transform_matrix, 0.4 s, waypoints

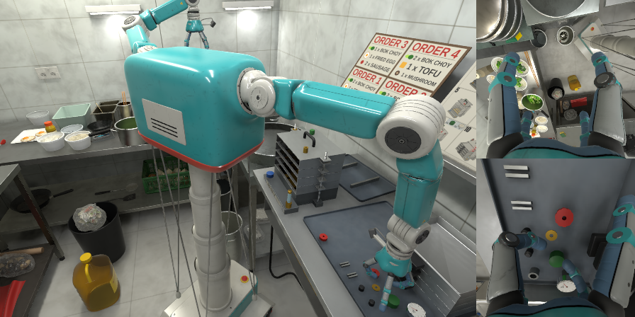R 76 -651 44, -1 1 -100, 19 -98 -1, 36, tips 0 -26 111, 96 0 108, 0 24 112, -96 0 109. L 396 416 536, 0 0 -100, 0 -100 0, 126, tips 0 73 123, 73 0 123, 0 -73 123, -73 0 123. Base. Camera -541 -649 746, 65 56 -52, 65 -76 -2
right matrix: 0.982 0.189 -0.014 0.076 0.189 -0.982 0.012 -0.651 -0.011 -0.014 -1.000 0.044; gripper: 0.036; thumb: 0.000 -0.026 0.111; index: 0.096 0.000 0.108; middle: 0.000 0.024 0.112; ring: -0.096 0.000 0.109
left matrix: 1.000 0.000 0.001 0.396 0.000 -1.000 0.000 0.416 0.001 0.000 -1.000 0.536; gripper: 0.126; thumb: 0.000 0.073 0.123; index: 0.073 0.000 0.123; middle: 0.000 -0.073 0.123; ring: -0.073 0.000 0.123
base: 0.000 0.000 0.000

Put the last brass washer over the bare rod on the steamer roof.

right matrix: 0.985 0.174 0.008 0.079 0.174 -0.985 0.002 -0.650 0.008 0.000 -1.000 0.034; gripper: 0.033; thumb: 0.000 -0.023 0.111; index: 0.096 0.000 0.109; middle: 0.000 0.023 0.111; ring: -0.096 0.000 0.108
left matrix: 1.000 0.001 -0.001 0.396 0.001 -1.000 0.000 0.416 -0.001 0.000 -1.000 0.536
base: 0.000 0.000 0.001
